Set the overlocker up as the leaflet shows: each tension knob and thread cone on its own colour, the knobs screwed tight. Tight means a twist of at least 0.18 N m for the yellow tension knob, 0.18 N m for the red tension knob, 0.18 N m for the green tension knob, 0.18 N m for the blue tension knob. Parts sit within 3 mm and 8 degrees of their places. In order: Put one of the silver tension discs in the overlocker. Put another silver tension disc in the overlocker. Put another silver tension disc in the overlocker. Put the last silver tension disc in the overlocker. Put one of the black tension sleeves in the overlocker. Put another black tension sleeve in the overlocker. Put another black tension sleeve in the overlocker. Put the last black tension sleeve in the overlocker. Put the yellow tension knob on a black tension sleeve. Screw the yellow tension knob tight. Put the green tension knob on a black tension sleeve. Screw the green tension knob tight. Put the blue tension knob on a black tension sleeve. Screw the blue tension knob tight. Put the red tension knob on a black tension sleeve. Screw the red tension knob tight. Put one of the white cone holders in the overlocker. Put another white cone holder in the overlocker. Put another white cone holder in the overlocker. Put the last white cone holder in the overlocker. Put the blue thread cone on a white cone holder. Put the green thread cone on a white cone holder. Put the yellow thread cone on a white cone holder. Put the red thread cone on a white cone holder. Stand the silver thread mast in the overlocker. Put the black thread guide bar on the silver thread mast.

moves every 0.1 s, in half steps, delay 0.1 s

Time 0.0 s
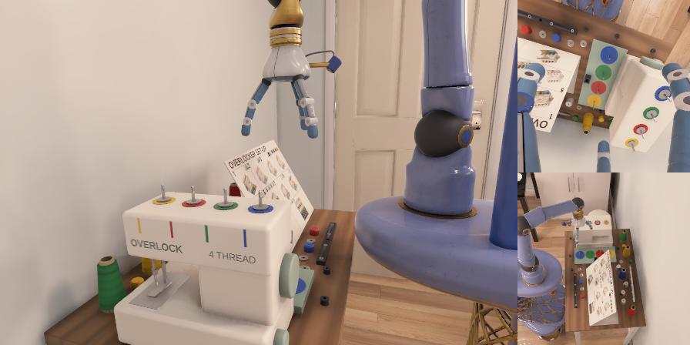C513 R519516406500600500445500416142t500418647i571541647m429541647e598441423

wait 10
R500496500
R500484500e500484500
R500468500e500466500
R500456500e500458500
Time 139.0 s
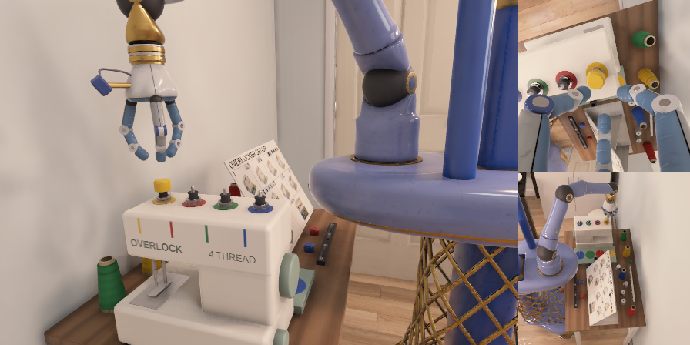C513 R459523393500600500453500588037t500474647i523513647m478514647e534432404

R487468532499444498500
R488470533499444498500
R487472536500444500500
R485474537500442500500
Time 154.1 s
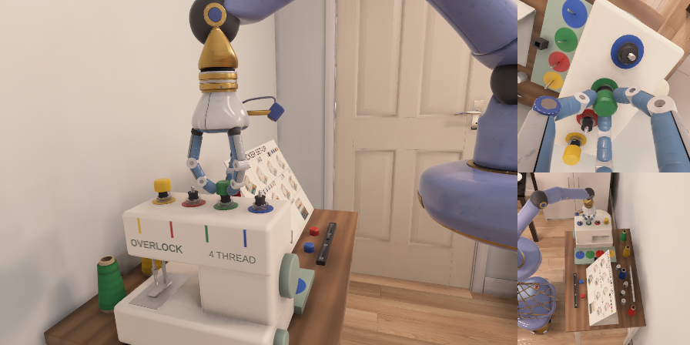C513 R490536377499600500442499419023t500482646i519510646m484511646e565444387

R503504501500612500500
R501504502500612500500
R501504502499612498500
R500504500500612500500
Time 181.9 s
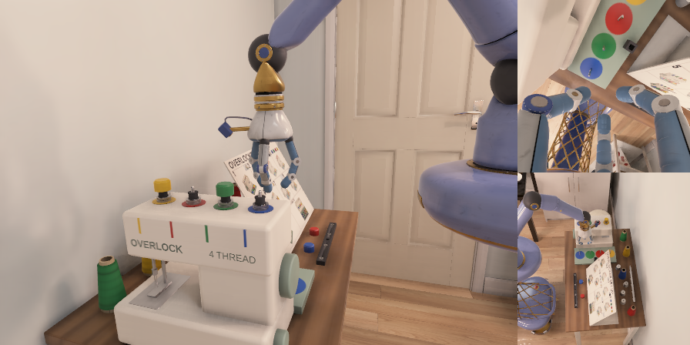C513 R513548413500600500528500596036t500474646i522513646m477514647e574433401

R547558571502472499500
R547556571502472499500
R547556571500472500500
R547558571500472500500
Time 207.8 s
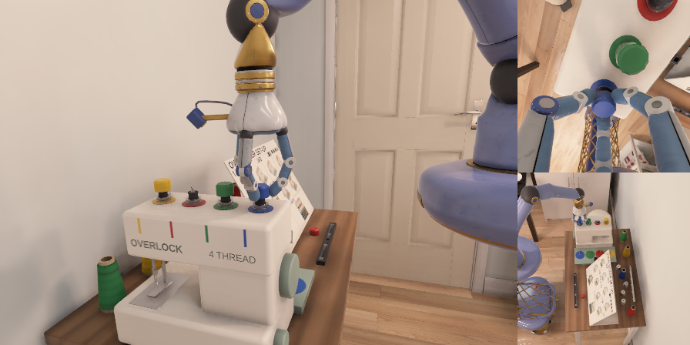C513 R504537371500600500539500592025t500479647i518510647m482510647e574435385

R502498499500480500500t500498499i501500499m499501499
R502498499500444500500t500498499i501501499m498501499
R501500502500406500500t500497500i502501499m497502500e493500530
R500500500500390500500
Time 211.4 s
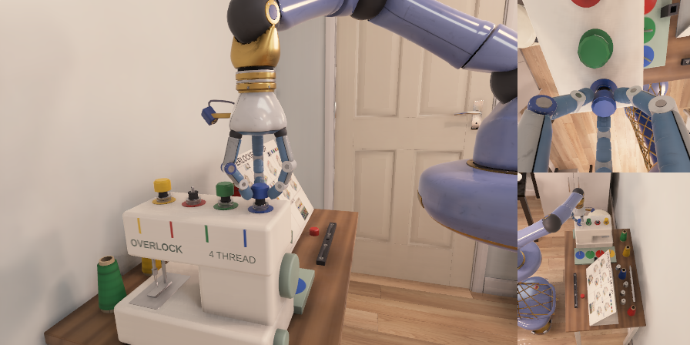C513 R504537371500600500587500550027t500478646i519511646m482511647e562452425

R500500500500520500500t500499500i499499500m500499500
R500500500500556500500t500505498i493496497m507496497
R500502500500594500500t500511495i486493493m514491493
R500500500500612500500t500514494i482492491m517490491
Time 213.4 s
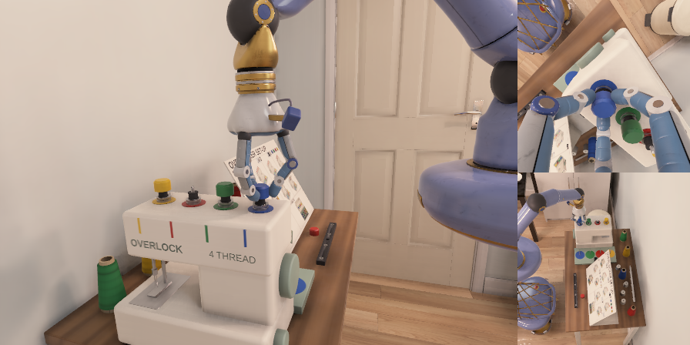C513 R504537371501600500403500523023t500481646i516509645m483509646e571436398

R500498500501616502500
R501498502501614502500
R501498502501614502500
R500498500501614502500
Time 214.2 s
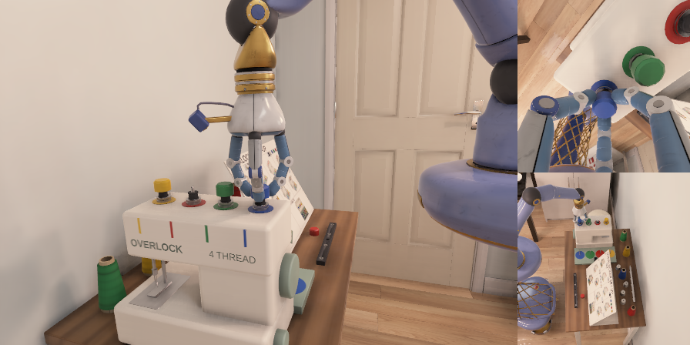C513 R504537371500600500518500598023t500481646i517509645m483511646e574435388

R500498500500542500500t500510495i483497493m515488491
R500498500500542500500t500512495i481496492m516487490
R502498499500542500500t500512494i480496491m517486489
R502498499500542500500i480497491m517485489
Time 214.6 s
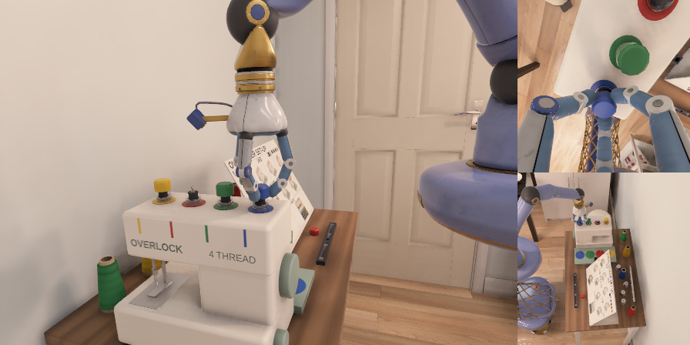C513 R504537371500600500548500588023t500481645i518508646m484512646e574435386

R502498499500540500500i479498490
R502498499500524500500
R502498499500508500500
Ri478499490m515483489
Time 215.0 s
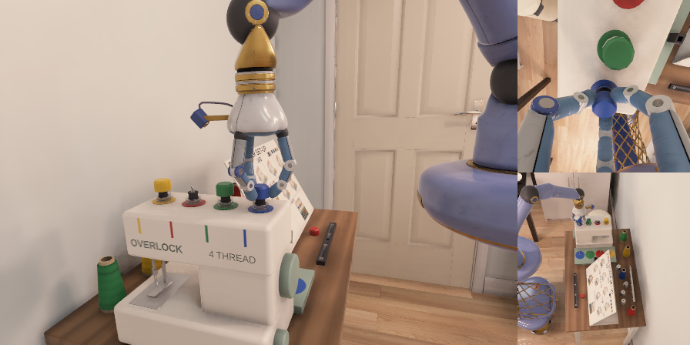C513 R504537371500600500564500577022t500482645i518507646m485512646e574435384

hold
R502498499500502500500
R502498499500512500500i477501490m515482489
R502498499500520500500
R502498499500516500500
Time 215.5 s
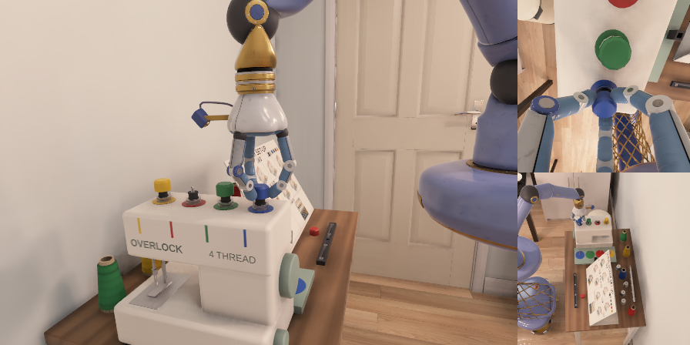C513 R504537371500600500569500572022t500482645i518508646m484512646e575435384

hold
hold
R502498499500510500500t500511495i477502490m514481489
R502498499500518500500
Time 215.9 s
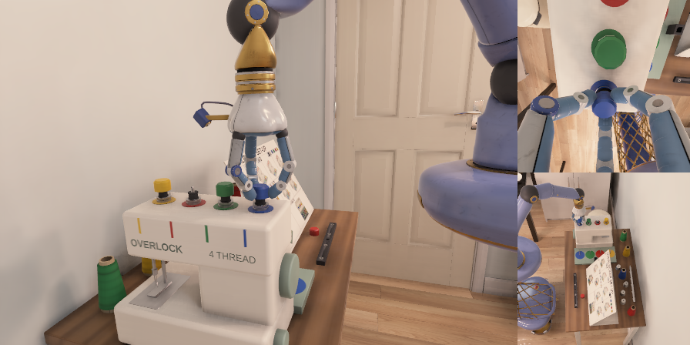C513 R504537371500600500573500568022t500482645i518508646m484512646e575435383

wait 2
R502498499500502500500
hold
Rt500509496i483498493m513489492
Rt500503499i494500498m504495498
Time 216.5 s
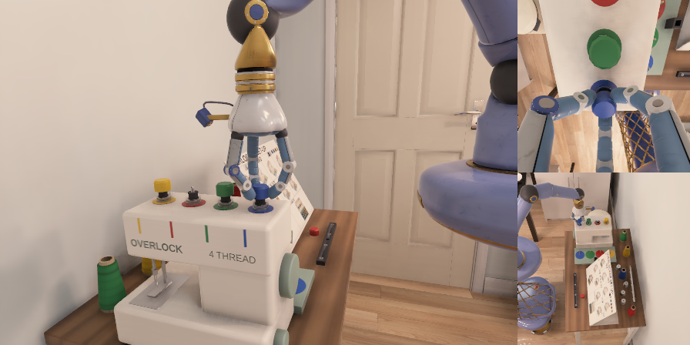C513 R504537371500600500577500564023t500481645i518508646m484512646e575435383

R502496499t500499500i500501500m499500500
R502494499t500499500i500501500
R502494499t500498500i500502500m498500500
R500490500t500498500i501502500m498501500
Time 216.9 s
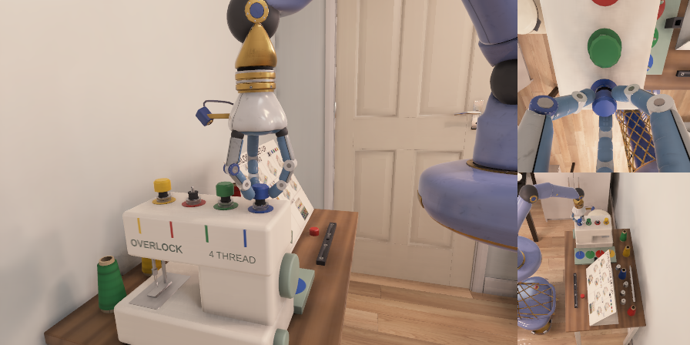C513 R504537371500600500577500564027t500479646i521508646m483513646e575435383

R501484502t500497500i502502500m497501500
R502464506500496500500i501502499
R506448513500488500500m497501500
R516456541500478500500t500498500i501502500m498500500
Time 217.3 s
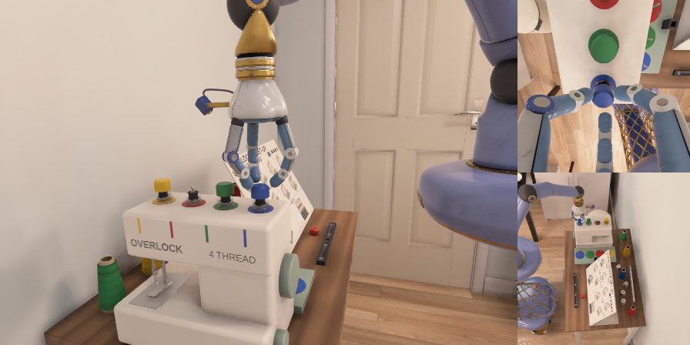C513 R505529373500600500574500567032t500476646i522510646m480514646e578432384

R525478570499470498500i501502501m498500500
R531512582499466498500t500498501i501502501
R532540584500464500500
R532554584502464499500m499500500
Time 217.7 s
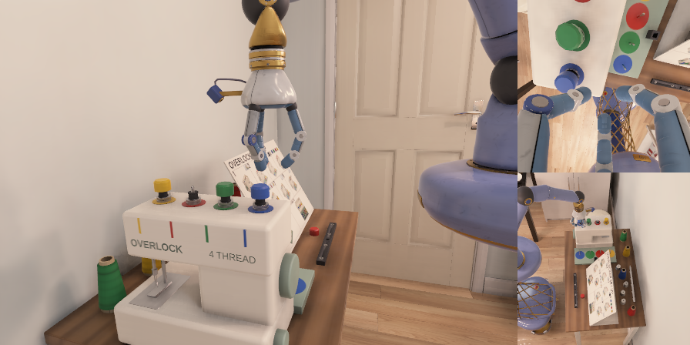C513 R511531389500600500555501583036t500474647i523513647m478514646e582428393

R532558584502466499500
R534558584500466500500
R534558584500464500500
R532556584500464500500
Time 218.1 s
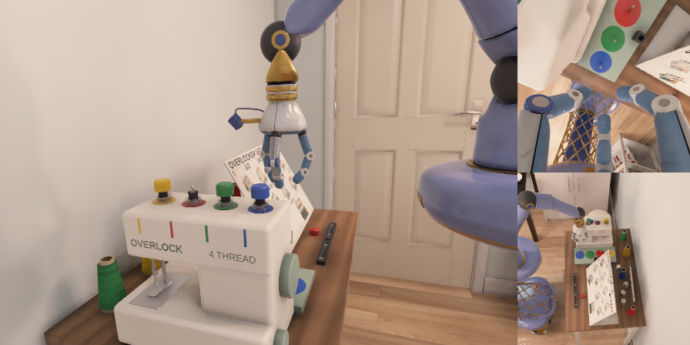C513 R518544408500600500531500595037t500474647i523513647m477514647e580428401

R532556584500466500500
R531558582500466500500
R532558584502466499500
R531556582502464499500
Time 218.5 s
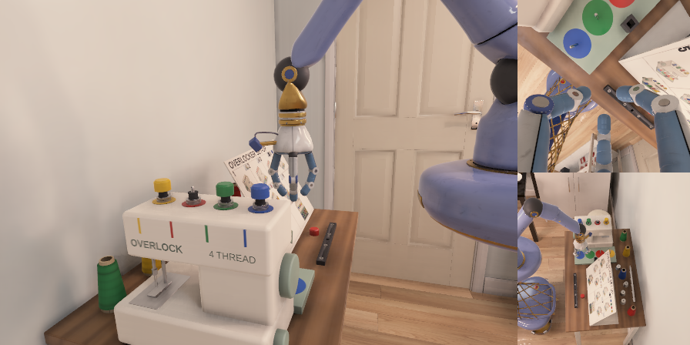C513 R525557426500600500505500600037t500474647i523513647m477514647e576432413

R534556584500464500500e490526571
R534558584500466500500
R532558584501466502500
R531558582501464502500
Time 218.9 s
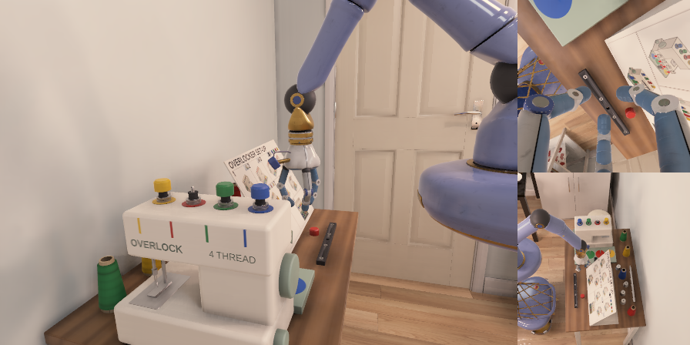C513 R532570445500600500478500598037t500474647i523513647m477514647e574439428

R531556582500464500500
R532558584500466500500
R532558584500466500500
R531556582503466501500
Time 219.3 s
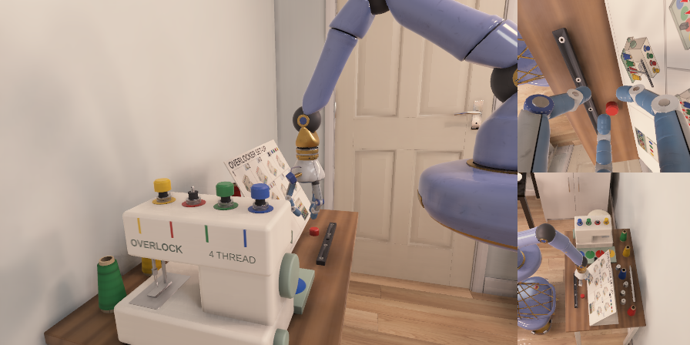C513 R539583463501600499453501588037t500474647i523513647m477514647e575449445

R529556575503468501500
R523548558500476500500
R518540542500484500500
R509522522
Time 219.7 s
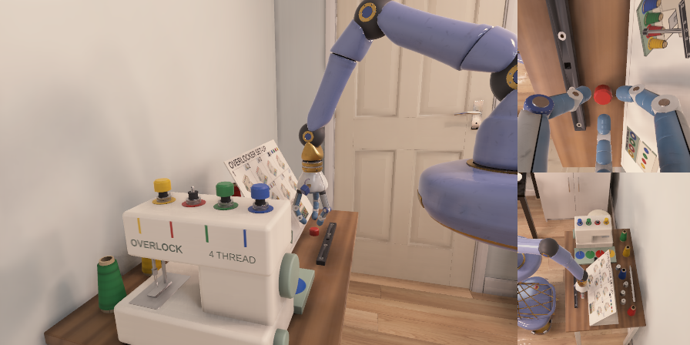C513 R544594476500600499437501578037t500474647i523513647m477514647e578459456

R502506506503498501500
hold
R500498500500500500500
hold
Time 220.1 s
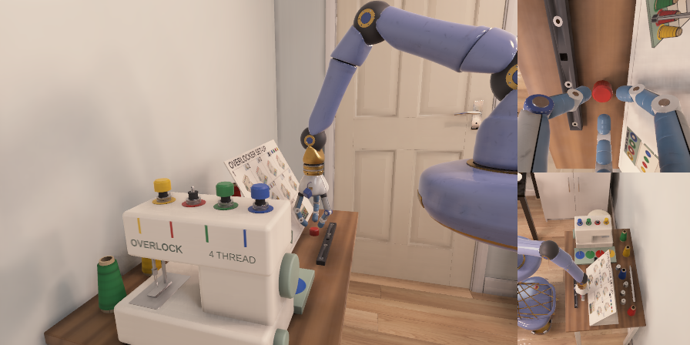C513 R544594477500600500436500577037t500474647i523513647m477514647e578460457

R500500500
R500502500
R502510499
R503518501
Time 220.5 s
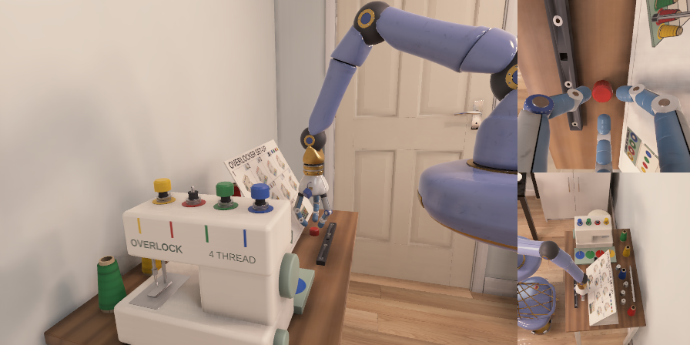C513 R545595477500600500436500577037t500474647i523513647m477514647e578461457

R503524501
R501526502
R500522500
R500516500
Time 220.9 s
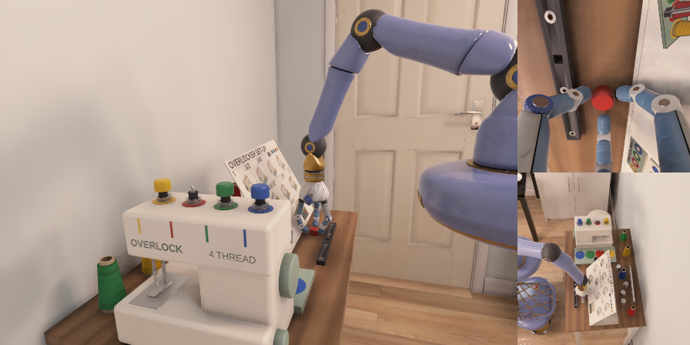C513 R545601477500600500436500577037t500474647i523513647m477514647e576465458

hold
hold
hold
R500500500t500506500i495498500m504497500
hold
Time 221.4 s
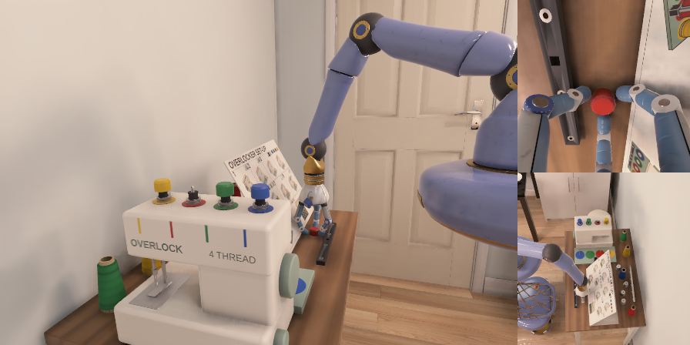C513 R545602477500600500436500577035t500475647i522512647m478513647e576466458

Rt500506500i495498500m504497500
Rt500506500i495497500m504497500
Rt500501500i500499500m504498500
Rt500504498i496497498m504498498
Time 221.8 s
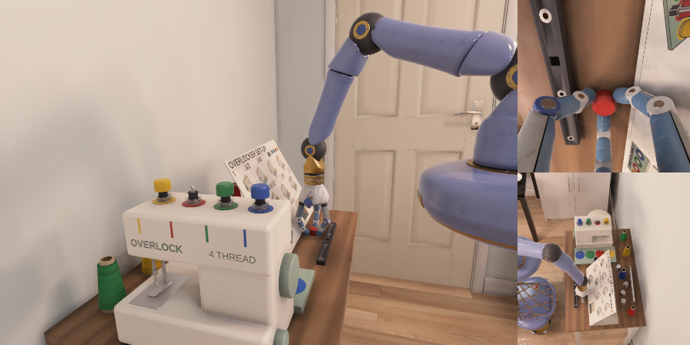C513 R545602477500600500436500577026t500480648i519511647m481511647e576466458

Rt500509496i489494495m510494495
Rt500514493i483490491m515491491
Ri483490490m515491491
Ri483490491m515491492
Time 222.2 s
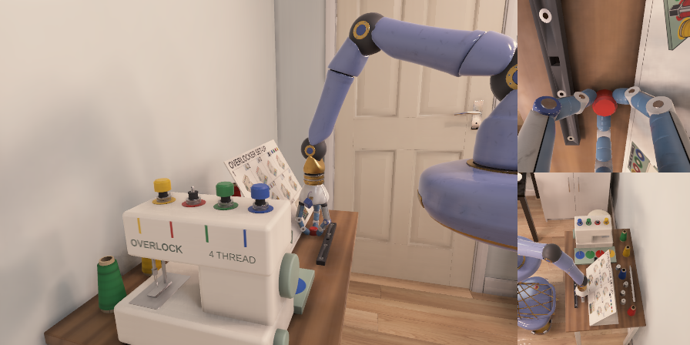C513 R545602477500600500436500577023t500482646i518510646m483510646e576466458

hold
hold
R500492500
R501484496500498500500
R500472481500494500500
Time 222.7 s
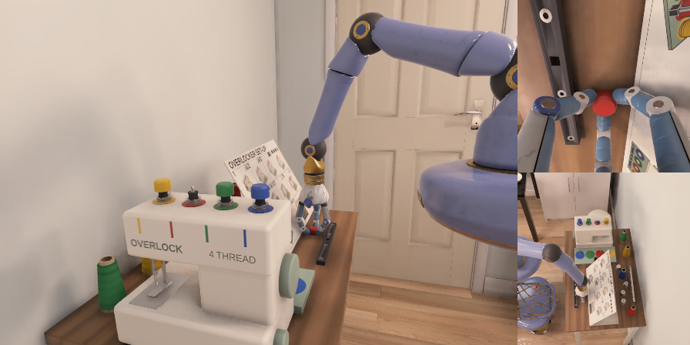C513 R545601477500600500436500577023t500482646i517510646m483510646e576464458

R499462465500486500500
R496452444500474500500
R497444427500464500500
R496442419499460498500
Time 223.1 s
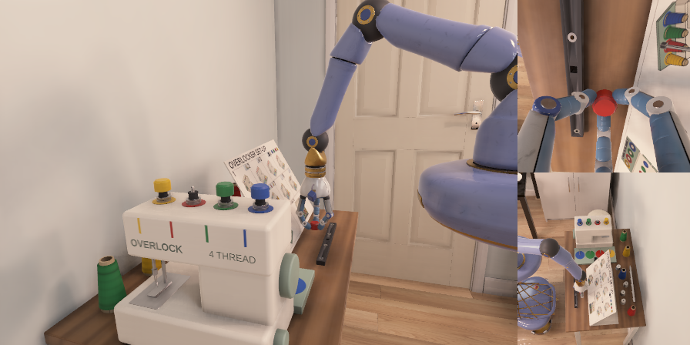C513 R544592468499600500426499567023t500482646i517510646m483510646e577453451

R496442417499458498500e511444456
R496444417499456498500
R497444415497456499500
R496444413497456499500
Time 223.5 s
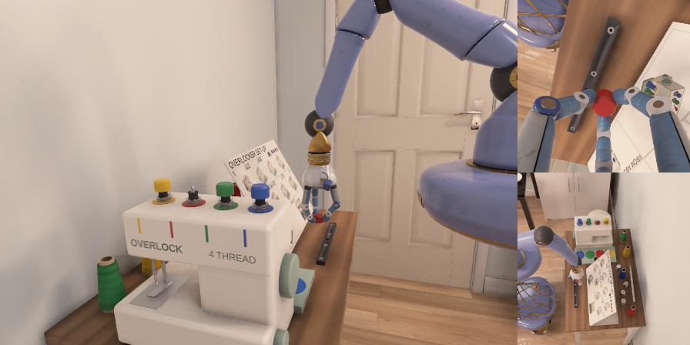C513 R544580452500600501410499543023t500482646i517510646m483510646e578444443

R497444415499458498500
R495444415499458498500
R495446415499458498500
R497446415497456499500
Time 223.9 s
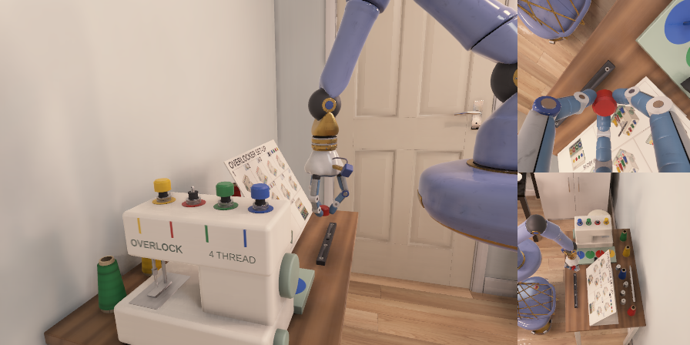C513 R543567431500600501400500508023t500482646i517510646m483510646e584432429

R495446415497456499500
R496446419499458498500
R496450423499462498500
R497458434498470501500
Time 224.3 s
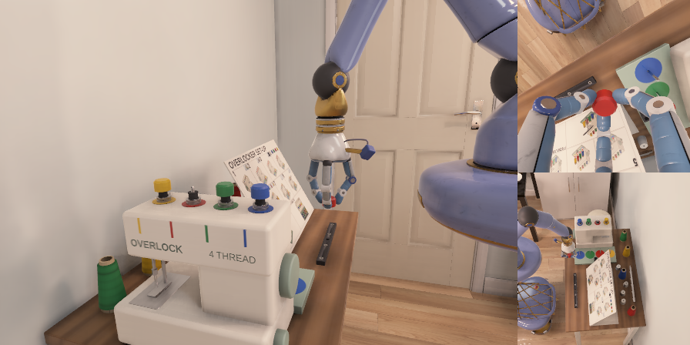C513 R542555413500600501403500475023t500482646i517510646m483510646e589425421

R496468451498480501500
R498484473497490499500
hold
R500500500
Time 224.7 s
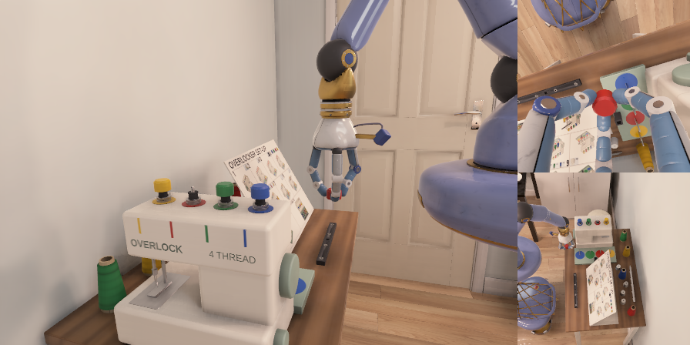C513 R542549404500600501407500463023t500482646i517510646m483510646e592423419

hold
hold
B504499500
B512496500
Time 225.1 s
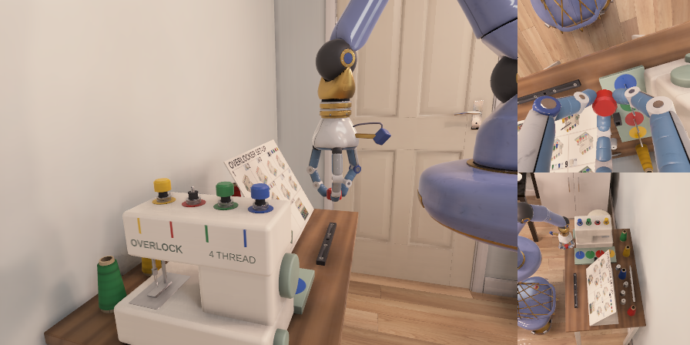C513 R542549404500600500407500463023t500482646i517510646m483510646e591423419

B521493500
Ri484489491m515493493 B528491501
B534489501
B538488501
